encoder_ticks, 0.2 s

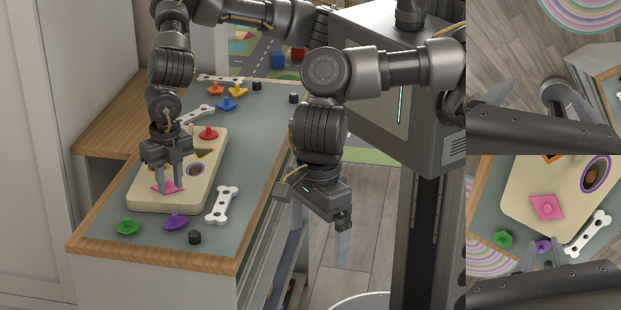R joints 111 23 -117 97 -69 17 71, 549 -196 91, 0 0 -100, -100 -2 0, 31. L joints 137 31 -133 92 -75 38 141, 540 331 259, 0 0 -100, 0 -100 0, 110. Torso joints 639. Base. Camera 1170 1142 1024, -44 -74 -51, -85 53 -4
3315,2306,716,3149,1259,2244,2858,31,3609,2401,540,3097,1196,2485,3654,110,639,0,0,2048

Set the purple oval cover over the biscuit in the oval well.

3289,2242,714,3090,1274,2247,2849,31,3611,2400,541,3098,1195,2486,3656,110,638,0,0,2048
